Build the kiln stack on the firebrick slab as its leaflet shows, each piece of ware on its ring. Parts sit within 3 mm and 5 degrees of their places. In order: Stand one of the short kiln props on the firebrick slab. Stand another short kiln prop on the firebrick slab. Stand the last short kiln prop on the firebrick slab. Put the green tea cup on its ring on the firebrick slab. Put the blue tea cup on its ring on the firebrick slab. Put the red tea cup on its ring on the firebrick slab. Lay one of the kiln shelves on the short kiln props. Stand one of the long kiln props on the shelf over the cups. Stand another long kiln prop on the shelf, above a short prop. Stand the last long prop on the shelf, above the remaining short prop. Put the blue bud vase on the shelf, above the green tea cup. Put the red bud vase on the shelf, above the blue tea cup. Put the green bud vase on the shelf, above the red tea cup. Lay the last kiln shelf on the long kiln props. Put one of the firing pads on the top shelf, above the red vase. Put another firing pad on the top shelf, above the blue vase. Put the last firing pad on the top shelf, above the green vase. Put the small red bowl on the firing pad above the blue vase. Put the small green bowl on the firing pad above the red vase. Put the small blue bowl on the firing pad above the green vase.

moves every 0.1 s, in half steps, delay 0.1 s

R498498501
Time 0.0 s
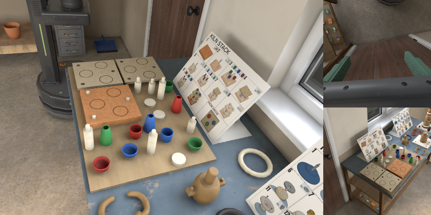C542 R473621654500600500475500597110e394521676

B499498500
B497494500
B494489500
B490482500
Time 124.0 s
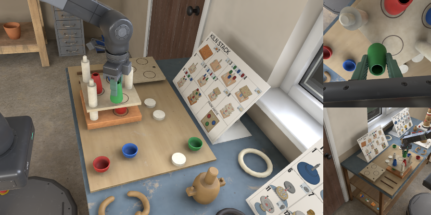C542 R475638421500600500524500597034e407522394

R507520531
R501518513
R499512503
hold
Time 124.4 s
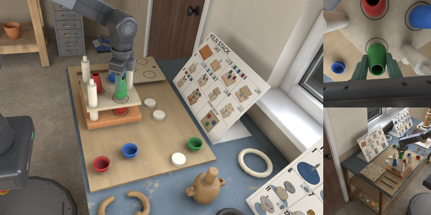C542 R477641429500600500524500597034e411524400

hold
R498498497
hold
hold
R499504498
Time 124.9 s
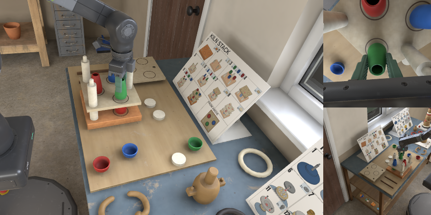C542 R477642429500600500524500597034e412524400

R499508498
R499508498
R499506498500500500518
hold
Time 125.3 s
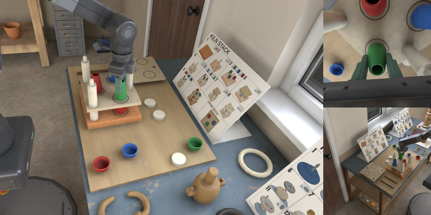C542 R477644429500600500524500597034e412525401

hold
hold
hold
R499488498
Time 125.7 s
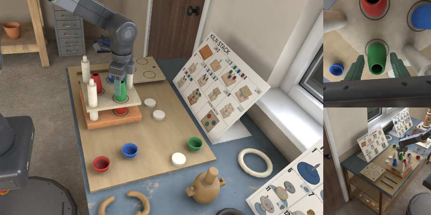C542 R477644429500600500524500597052e413525401

R499472498
R499448498504502495500
R498428501509502492500
R495422512517502485500
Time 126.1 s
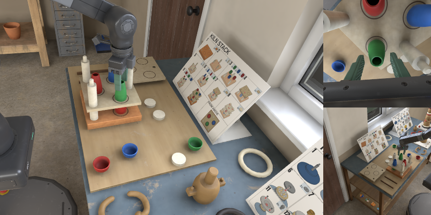C542 R477636429502600502524497597052e409523398

R492428526524502481500
R485446541528502481500
R478466553532504483500
R476482558533504485500
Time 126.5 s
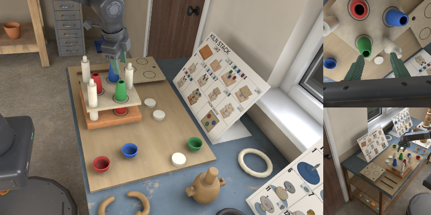C542 R475623436516597520524476594052e396519389

R475490556534506487500
R473496557535508489500
R472500558534510491500
R473502560534510491500
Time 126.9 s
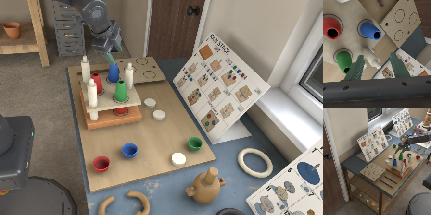C542 R470621449526587543526451583052e389517384

R472502563534510491500
R469502565535512493500
R468504568534512494528
R466504569533514492500
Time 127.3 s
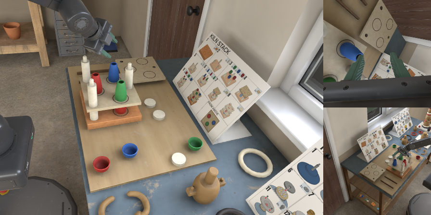C542 R463622463536571560529430565052e387517385

R465504571533516492500
R464502572533516492500
R463504575531518493500
R463508575528522493500
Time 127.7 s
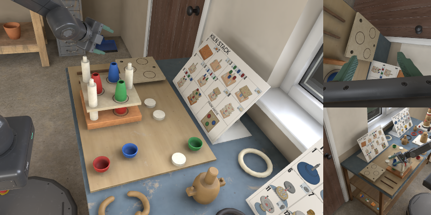C542 R456623479548553570531415543080e389518392

R467516573525524492500
R476530565522526490500
R486542555519528489500
R500552535513530487500
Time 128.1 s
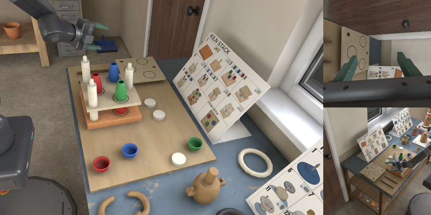C542 R450629494564537567531407521080e390523411

R512556516509532488500
R518560503506534487500
R520564498504534486500
R522574498501530486500
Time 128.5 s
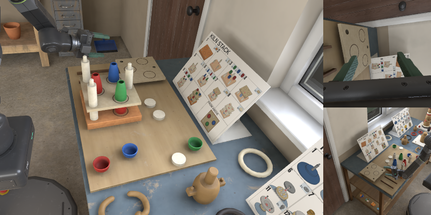C542 R453642498582526551525404509080e391535435

R525580499500526488500
R522576498498518492500
R516564500496510498500
R510542501497504499500
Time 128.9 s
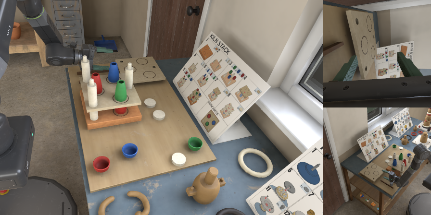C542 R457658498591520536519402506080e393553455

R505524501
R503510501
hold
hold
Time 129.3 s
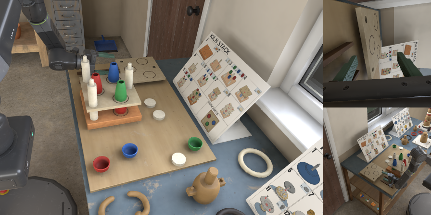C542 R459663498592520535519402507080e395559460

hold
R509504499
R523508503
R533508508
R539504512
R539502512
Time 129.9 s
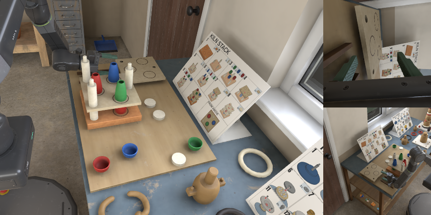C542 R463665500592520535519402507080e398561461

R537502511
R529502511
R524500509
R517500506
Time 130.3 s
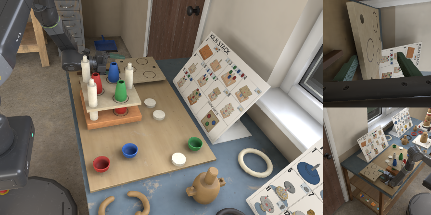C542 R471666502592520535519402507080e404563461

R511500503
R507498500
hold
hold
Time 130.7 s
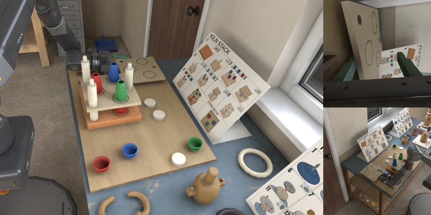C542 R474666504591520535519402507080e405563461

R502498499500500500460
R502498499500500500460
R502498499502500499460
R502498499502500499460
R501496497500500500460
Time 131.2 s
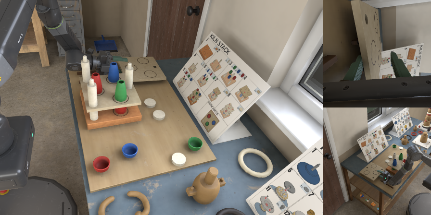C542 R474666504591520535519402507043e405563461

R498496497500500500460
hold
R499496498
hold
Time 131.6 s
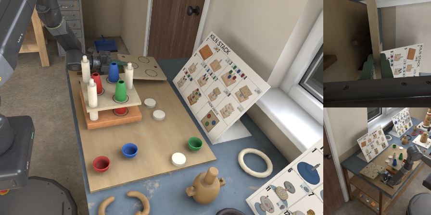C542 R474666504591520535519402507012e405563460

R499498498500500500500
hold
R490496494
R478494490
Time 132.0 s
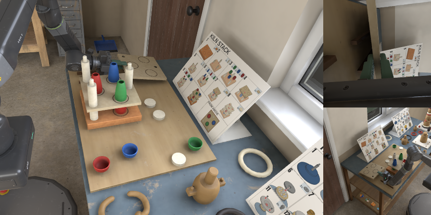C542 R474666504592519535518402507012e405563461

R457492481
R435490473
R417492465
R405494461
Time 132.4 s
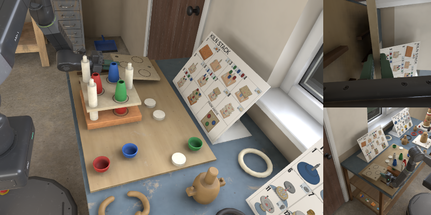C542 R464664500592520535518402507012e400561461

R397496459
R397496459
R399498459
R402498460
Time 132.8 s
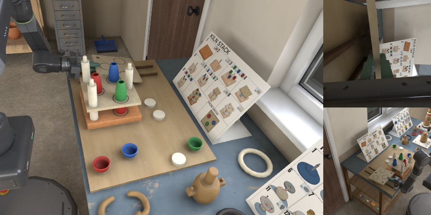C542 R442664491592520535519402507012e385559461

R409508463502498496500
R415518466506498490500
R419524469508500482500
R418528467509500476500
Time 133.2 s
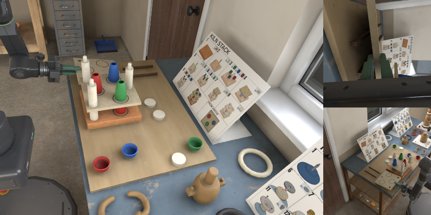C542 R422667484592515536514401505012e368562463

R426526469508500482500
R441520475505500488500
R459512482503500494500
R477506488502500496516
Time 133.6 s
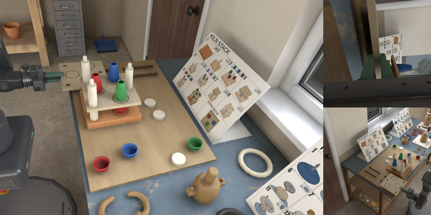C542 R407672478593501536501400501012e349577468

R490502494
hold
hold
hold
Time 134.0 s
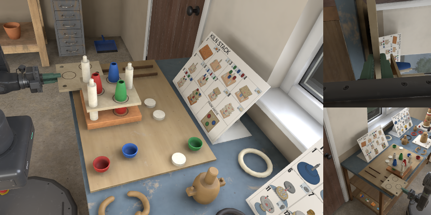C542 R405673477593500536500400500019e346579468

hold
R503498501
R504498511500504500500
R507500524500508500500
R512500540500516500500
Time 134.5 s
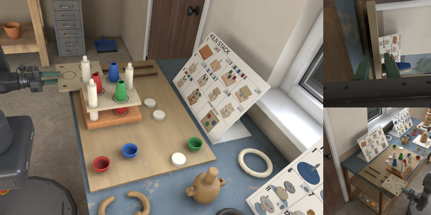C542 R405673478594500535500400500028e346579468

R515498549500520500500
R513498541500516500500
R509500523500510500500
R503500510
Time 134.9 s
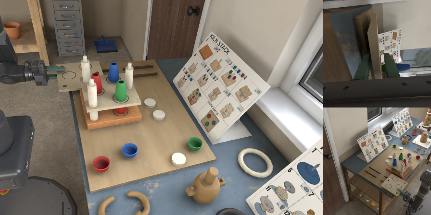C542 R408673487597500523500400500028e353578469

hold
hold
hold
hold
hold
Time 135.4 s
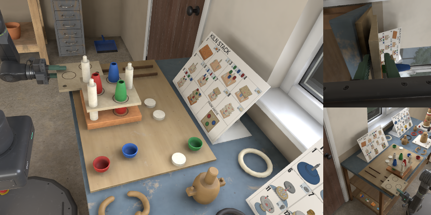C542 R408673489598500521500400500028e353579470

R503500498
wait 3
R503498498
R503498498500500500472
R503500498
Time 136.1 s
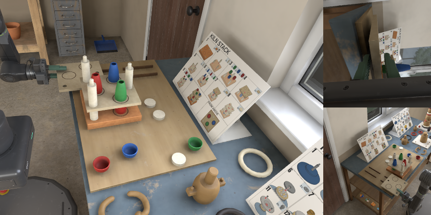C542 R408673489598500521500400500028e354579470

hold
hold
R502498499
hold
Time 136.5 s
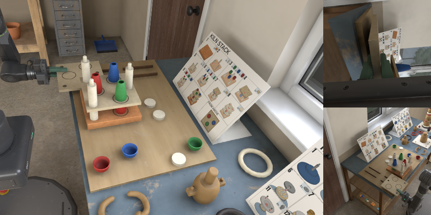C542 R409673489598500521500400500011e354579470

R502498499
R502492499
R502484499
R502468499
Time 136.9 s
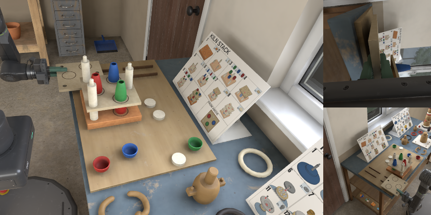C542 R409673489598501521501400500012e354578470

R502452499
R501432497
R501418497499500491500
R499406498
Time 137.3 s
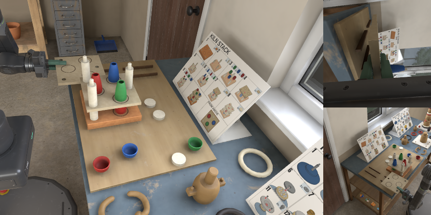C542 R409662489598502521503400500012e355568465

R499398498500500493500
R502392499
R503394498
R506402494
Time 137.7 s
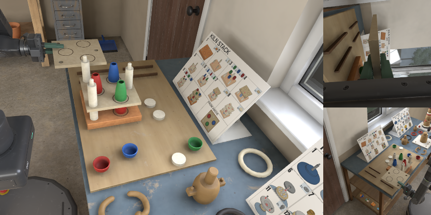C542 R409640489598501521501400500012e359551452

R511412487
R519428477
R527444468
R541460455
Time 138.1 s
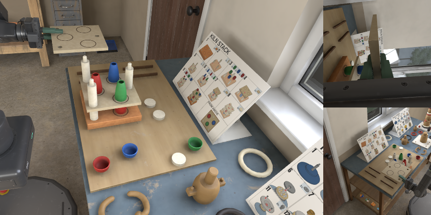C542 R412624485598501521501400500012e364537437

R551472444
R561484434
R566492424
R569496420
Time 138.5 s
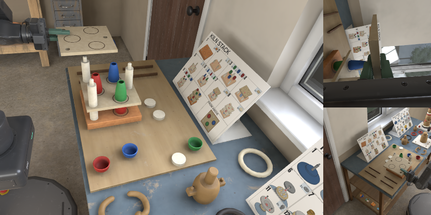C542 R423620473598501522501400500012e370531428

R570496422
R567496425
R562496428
R553496436
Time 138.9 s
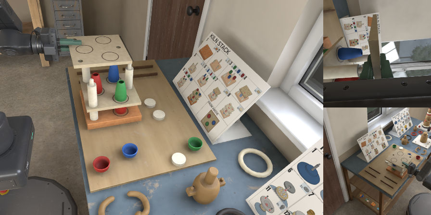C542 R438620456598501522501400500012e378527422

R546496448
R536498458
R527500468
R514504480
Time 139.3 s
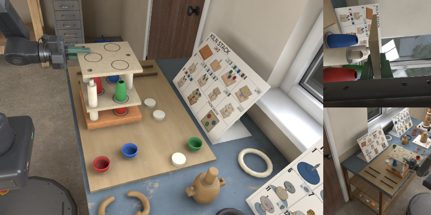C542 R448620446598501522501400500012e384526419

R507504491
R501502497
R501496497500500493500
hold
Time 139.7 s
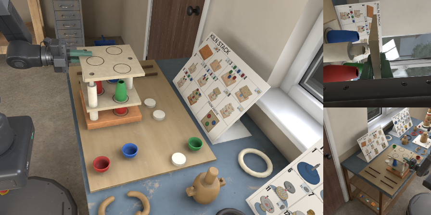C542 R449622444598501521501400500012e385527422

R499494498499500491500
hold
hold
hold
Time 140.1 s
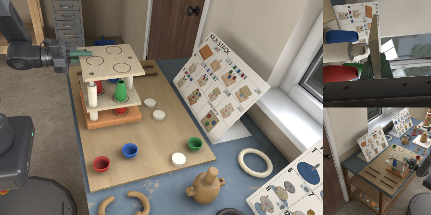C542 R449622445598499521499400500012e385528424

hold
R500494496
R500492496
hold
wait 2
